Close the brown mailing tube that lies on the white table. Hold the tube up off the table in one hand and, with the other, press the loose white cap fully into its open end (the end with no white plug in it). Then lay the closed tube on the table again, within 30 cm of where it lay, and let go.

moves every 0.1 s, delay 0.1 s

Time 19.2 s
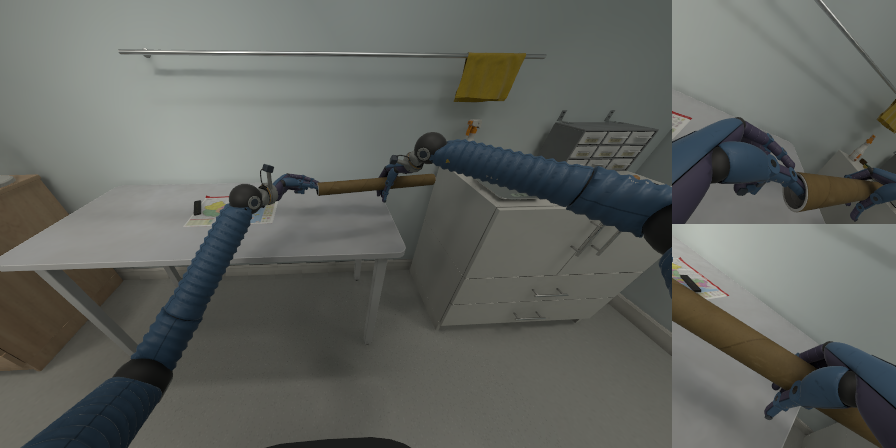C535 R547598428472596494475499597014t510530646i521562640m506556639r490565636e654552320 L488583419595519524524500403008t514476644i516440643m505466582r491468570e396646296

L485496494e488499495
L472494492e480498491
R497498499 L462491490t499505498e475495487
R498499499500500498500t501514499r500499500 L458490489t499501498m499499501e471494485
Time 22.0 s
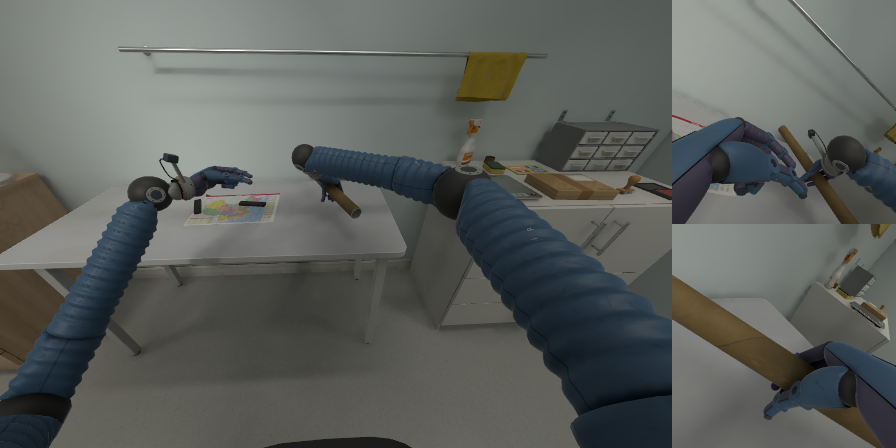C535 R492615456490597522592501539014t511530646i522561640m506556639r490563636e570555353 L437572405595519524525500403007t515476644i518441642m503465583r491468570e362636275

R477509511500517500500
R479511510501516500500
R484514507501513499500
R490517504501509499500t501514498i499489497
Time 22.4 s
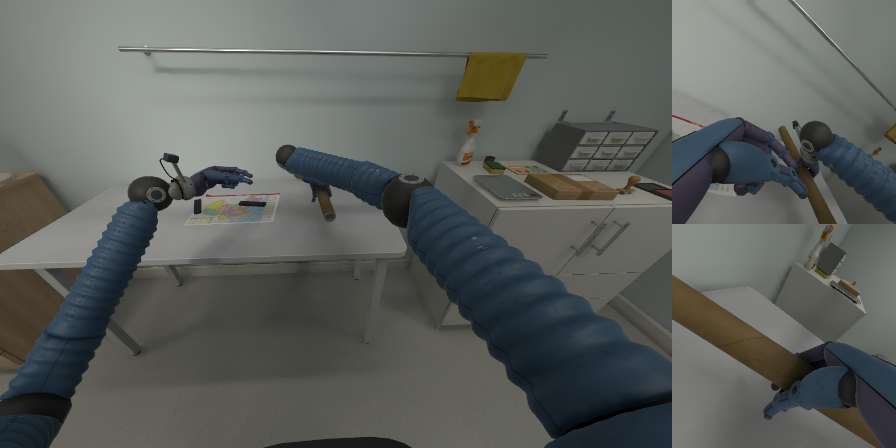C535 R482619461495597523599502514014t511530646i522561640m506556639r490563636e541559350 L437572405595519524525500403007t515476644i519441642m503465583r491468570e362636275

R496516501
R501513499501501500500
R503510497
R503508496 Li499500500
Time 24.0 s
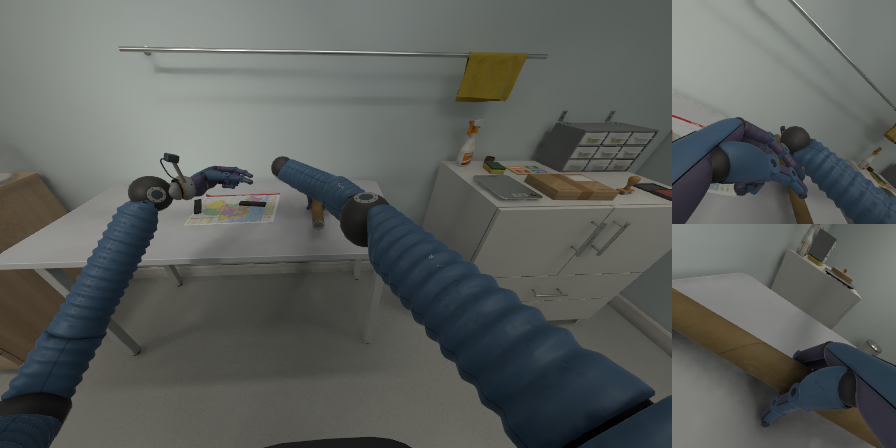C535 R479630463498597524600501506036t512518645i523571641m506566640r490572637e523566344 L438572405595519524525500403007t515476644i519441642m502466583r491468570e363636275

Rt503479495i500513500m500514501r500510500
Rt501493499i500503500m500510501 Li501500500
Rt499502500i500497500r500502500 Lm499499500
Ri500495500m500503500r500499500
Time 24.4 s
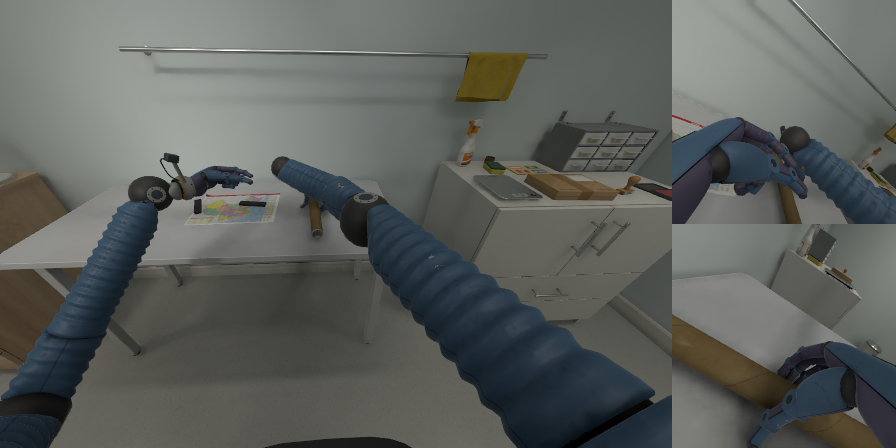C535 R479630463498597524600501506078t516494641i523588642m506584642r490586637e523566344 L438572405595519524525500403007t515476644i519441642m502466583r491468570e363636275

Rm500502500
Rt500501500m500501500 Li499500500
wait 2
Rm500499501
Lm499500500
L503498499
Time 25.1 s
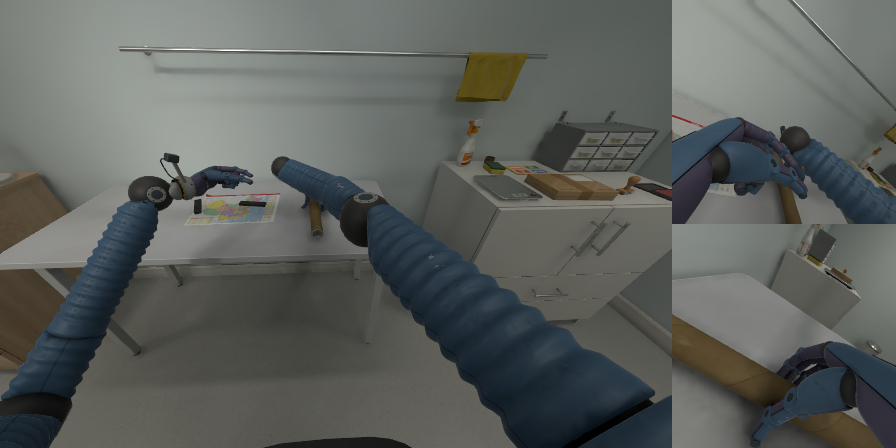C535 R479630463498597524600501506070t515500643i523584642m506585642r490585637e523566344 L438572405595519524525500403008t515476644i520441642m501465583r491468571e363636275

R503499496m500499500 Li500501500
hold
Rm499499500
Rm499499500
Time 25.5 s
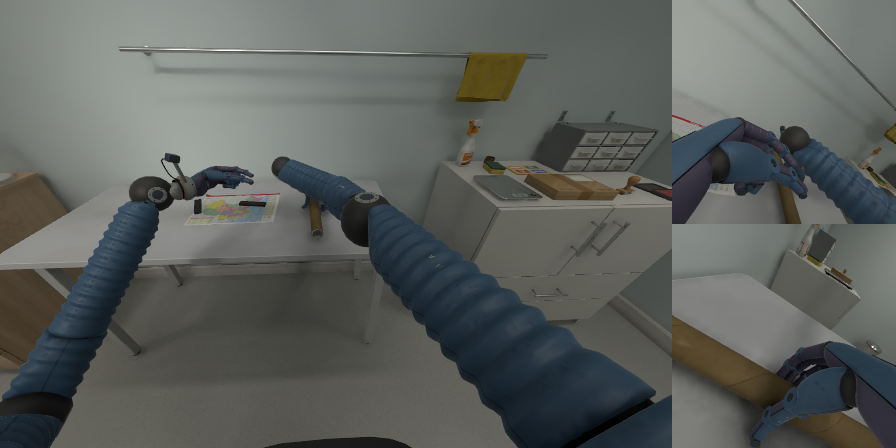C535 R479630463498597524600501506070t515500643i523584642m506584642r490585637e523566344 L438572405595519524525500403007t515476644i520441642m501465583r491468571e363636276

hold
R502496496t500496499i500504500m500503500r500503500 Lr499500500
R502492496t500492498i500507500m500508500r500507500
R502483496t500492498i500508500m500509500r500508500 L502497499
R502474496t500494499m500505500 Li501500500
R503466497
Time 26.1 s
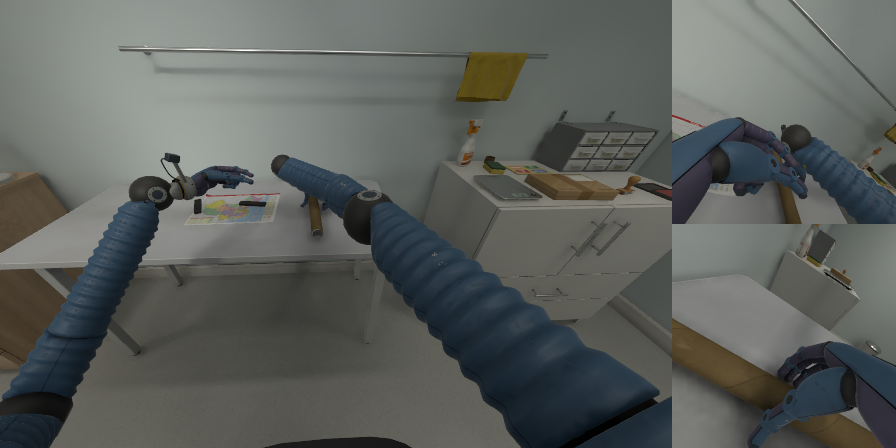C535 R479628463498597524600501506082t515494641i523590642m506591642r490591637e525565345 L438572405595519524525500403007t515476644i520441642m501465583r490468571e363636275

R502463497
R501462497 Li499500500
R501466496
R502474497
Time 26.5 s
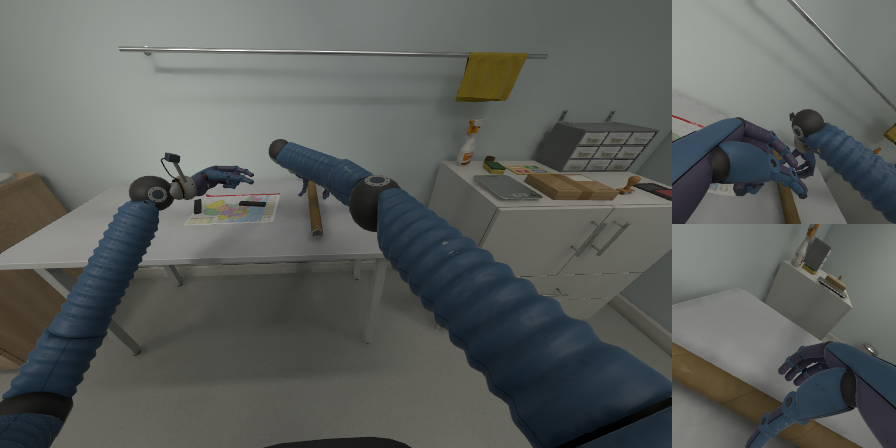C535 R479613463498597524600501506087t515490641i523592642m506592642r490593637e527557346 L438572405595519524525500403007t515476644i521441642m501465583r490468571e363636276

R503483497
R502490497
L501498499
hold
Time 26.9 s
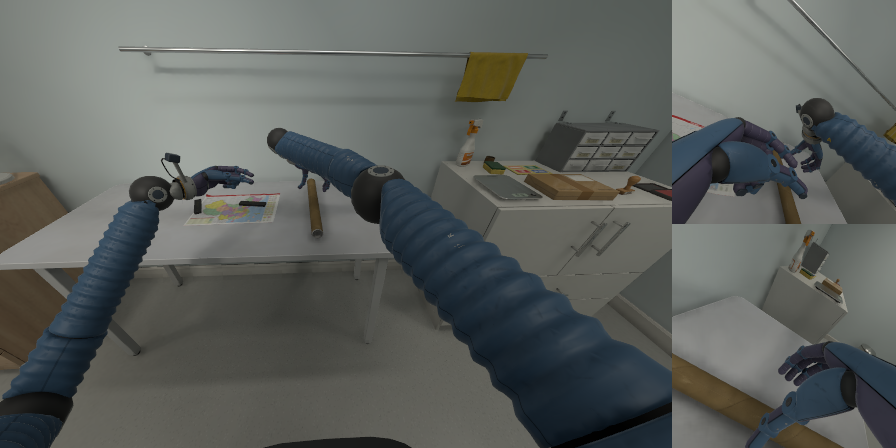C535 R479606463498597524600501506087t515490641i523592642m506592642r490593637e528553346 L438572405595519524525500403008t515476644i521441642m501465583r490468571e363636276

R502498497
hold
hold
hold
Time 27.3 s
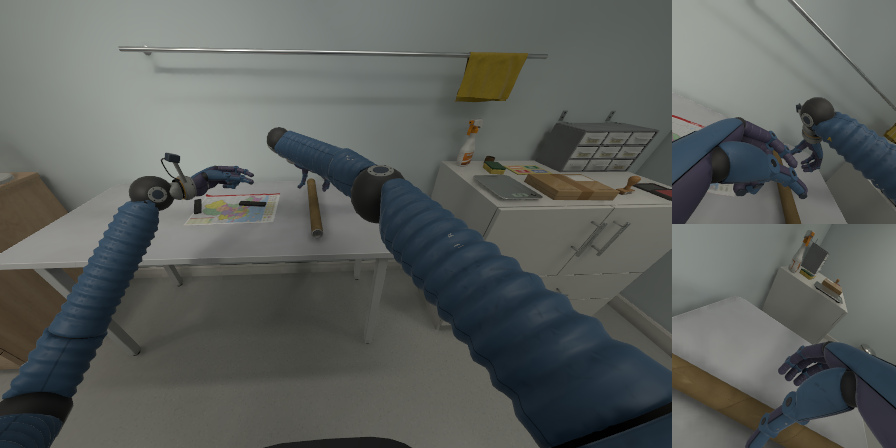C535 R479605463498597524600501506087t515490641i523592642m506592642r490593637e528552346 L438572405595519524525500403008t515476644i521441642m501465583r490468571e363636276

hold
hold
hold
hold
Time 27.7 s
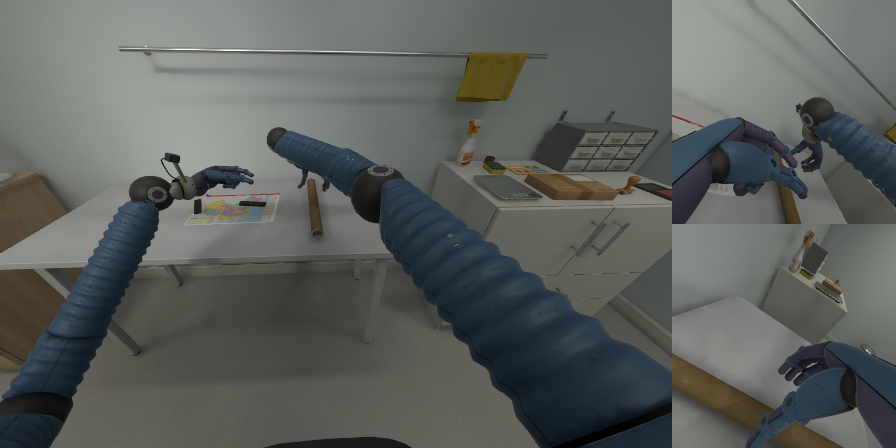C535 R479605463498597524600501506087t515490641i523592642m506592642r490593637e528552346 L438572405595519524525500403008t515476644i521441642m501465583r490468571e363636276

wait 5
Lm499500500
hold
hold
hold
Li500501500
hold
hold
hold
hold
Lr499501500
Lm500499501
hold
hold
hold
Li500500499
done
